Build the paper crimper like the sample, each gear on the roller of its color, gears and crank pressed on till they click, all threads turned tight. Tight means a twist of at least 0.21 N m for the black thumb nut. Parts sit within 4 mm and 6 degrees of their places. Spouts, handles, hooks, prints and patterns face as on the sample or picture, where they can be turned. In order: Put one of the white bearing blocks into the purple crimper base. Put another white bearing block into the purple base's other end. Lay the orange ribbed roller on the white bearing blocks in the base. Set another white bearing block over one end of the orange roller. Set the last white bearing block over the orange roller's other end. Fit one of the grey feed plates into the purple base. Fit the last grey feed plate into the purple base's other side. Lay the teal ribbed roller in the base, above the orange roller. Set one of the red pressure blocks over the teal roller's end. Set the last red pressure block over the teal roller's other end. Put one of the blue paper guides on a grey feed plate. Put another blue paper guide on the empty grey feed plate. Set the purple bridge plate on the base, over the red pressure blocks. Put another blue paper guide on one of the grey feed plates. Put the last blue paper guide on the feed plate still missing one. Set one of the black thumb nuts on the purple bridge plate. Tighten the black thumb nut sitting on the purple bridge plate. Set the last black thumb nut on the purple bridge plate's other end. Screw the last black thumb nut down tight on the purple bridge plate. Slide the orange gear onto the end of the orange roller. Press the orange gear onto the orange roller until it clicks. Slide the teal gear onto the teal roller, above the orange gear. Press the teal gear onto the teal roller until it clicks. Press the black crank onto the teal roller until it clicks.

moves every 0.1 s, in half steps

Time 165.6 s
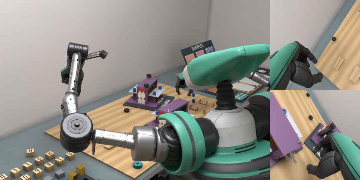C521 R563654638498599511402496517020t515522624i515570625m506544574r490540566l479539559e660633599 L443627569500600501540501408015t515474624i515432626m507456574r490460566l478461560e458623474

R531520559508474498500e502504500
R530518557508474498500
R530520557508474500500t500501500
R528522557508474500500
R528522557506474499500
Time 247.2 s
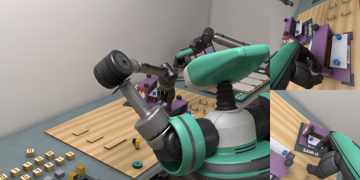C521 R557627633500600500420500560020t515522624i515571625m507543574r490540566l479540559e654605595 L539652589500600500501500400019t515477624i515429625m507457574r490460566l478461559e485581502

L500498502502400502500t500496500i500505500e529506563
L500496502502426502500e516518558
L500498500500456502500i500505500e509518541
Lt500497500
Lt501495499i501506498
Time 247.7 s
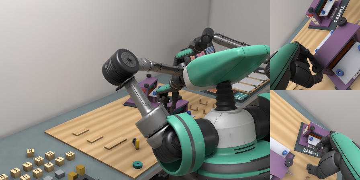C521 R557627633500600500420500560020t515522624i515571625m507543574r490540566l479540559e653606595 L539652590500600501554501416014t515474624i515434626m507457574r490460566l478461559e489584513

Lt502483495i503517494m500500498r500500497l501499498
Lt503473490i505527489m500500497
L502500500500508498500t503472489i505528488m500500497r500500497l501499497e484514501
L502500500500524498500m500500497r500500497e463532499
L502500500500552498500t506473490m500500497l500500498
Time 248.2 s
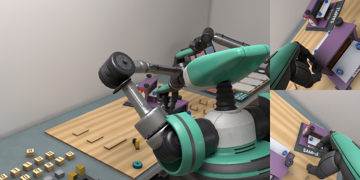C521 R557627633500600500420500560020t515522624i515571625m507543574r490540566l479540559e654606595 L539652590500600500544500410009t514471623i515437624m507457570r490460562l479460556e486587514

L500500498498584498500t506473490i505526489m500500497r500500497l500500498
L500500498500606498500t504475491i504524491m500500497l500500498
L500500498502610498500t502479493i504520493m500500497r500499497l500499498e436570466
L502500498502608500500t500485496i503515495m500500497l500499498
L504500499502606500500t499489497i502513496m500500497r500499497l500499498e457596509
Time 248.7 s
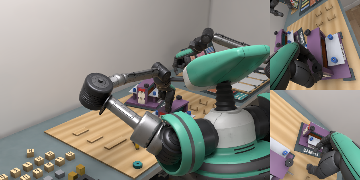C521 R557627633500600500420500560020t515522624i515571625m507543574r490540566l479540559e653606595 L539652590500600500458500409010t517472624i516436625m507457565r490459558l478459553e470602507

L502500500500606500500t499491498i501511497m500499498l500499498e470608533
L498502500500610498500i501510497r500499498
L500500500500616500500t500487496i502513496m500498499
L500500500500618500500t500482494i503518494r499498499
L500502500500618500500t500479493i504521492e545532579
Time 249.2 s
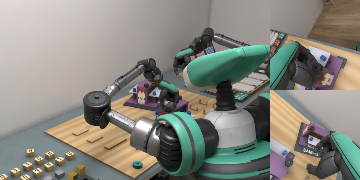C521 R557627633500600500420500560020t515522624i515571625m507543574r490540566l479540559e654606595 L539653590500600500401500484011t517471624i515436625m507455563r490457556l478458551e469623519

L500500500500618500500t500477492i504523491
L502500500500618500500t500477492i504524490e572498583
L502500500500618500500t500475491i504526489e579488576
L500500500500614502500t500476491i505525490e584480570
L502500500501606504500t500477492i501524491e581462555
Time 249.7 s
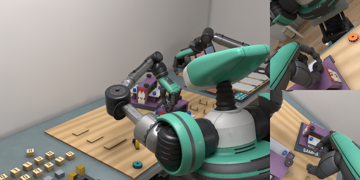C521 R557627633500600500420500560020t515522624i515571625m507543574r490540566l479540559e653605595 L539653590502600500434501575007t509469623i529441624m507455563r490457556l478458551e487624538

L502500498501598504500t509473490i492524489e577416529
Re500500500 L500498498500582502500t506487497i493518493e575392509
R502500500 L502498500500474500500t498499500i509505499e481530496
Lt496499499i513502499
Lt496499499i508500500
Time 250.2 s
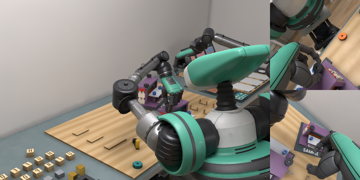C521 R557628633500600500420500560020t515522624i515571625m507543574r490540566l479540559e654606595 L539653590502600500447501584011t510473623i528438625m507455563r490457556l478458551e492619541

Lt499500499i503499500
Li500499500m500500501
Lt503505501i496494501m500501505r500501502l500502504
Lt504509501i495490501m500502506r501503503
Lt504508501i491490501m500501507r500501504l500501502
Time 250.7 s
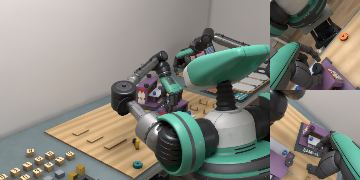C521 R557627633500600500420500560020t515522624i515571625m507543574r490540566l479540559e654606595 L539653589501600500445501584021t513479624i526430626m507456568r490459558l478460554e491621541

Lt502504501i491494500m499500506r500501503l501501503
Lm499500505r500501506
Lt501499500i496499499l501501503
Li497499500r500500504
Li498499500r500500502l501500502
hold
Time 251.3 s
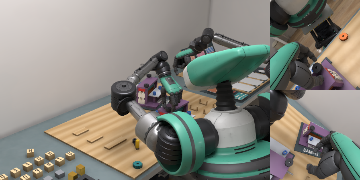C521 R557627633500600500420500560020t515522624i515571625m507543574r490540566l479540559e654606595 L539653589501600500445501584025t515481624i516425626m506456574r490460565l479461558e491621541

Lr500500501
hold
Li499500500l500500501
hold
L500498500500500502500
L500498500501500504500
hold
L500500500
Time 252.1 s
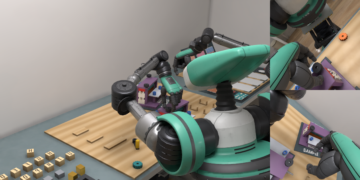C521 R557627633500600500420500560020t515522624i515571625m507543574r490540566l479540559e654606595 L539653590500600501445499584025t515481624i515425626m506456574r490460566l479461560e492620541

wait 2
L500500500500494500500i500502500
L500500498500478500500t501493499i501509499r500500499l500499499
L500500498500454500500t500499500i500503500r500501500l500499500
L498498498500422500500t500495500i500506499r500500499e441500453
L498498500500398500500t499500500i499498500r500500501
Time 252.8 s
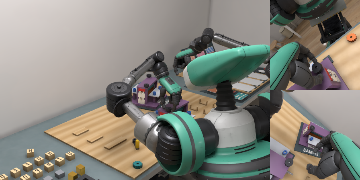C521 R557627633500600500420500560020t515522624i515571625m507543574r490540566l479540559e654606595 L539653590499600500423499563019t515477624i515430625m506456574r490460566l479461559e485621537

L500498498502386498500e422490420
L500498498502384498500t500501500m500500501
L500496498502384498500e441474410
L500498498500384500500
L502498500502384500500e473448420
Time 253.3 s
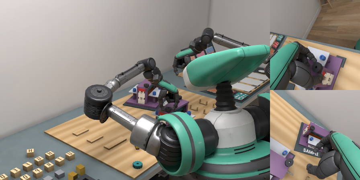C521 R557627633500600500420500560020t515522624i515571625m507543574r490540566l479540559e654606595 L538653590499600500405499468019t515477624i515429625m506456574r490460567l479460560e469616516

L502498500502386500500
L502498498502390500500
L502496498502392500500e526418466
L502498500502394500500
L502498500502394500500
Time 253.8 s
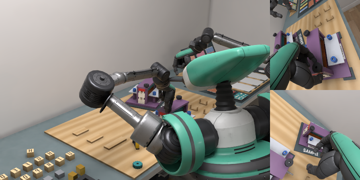C521 R557627633500600500420500560020t515522624i515571625m507543574r490540566l479540559e654605595 L538652589500600500472500404019t515477624i515429625m506456575r490460567l479460560e472598505

L500502500500390500500e560442533
L498500502500388500500t500498500i500502500e560464555
L500498502500410502500t500496500i500505500
L500498500500440502500t500496500i500505500
L500498498498482502500t500496500i500505500
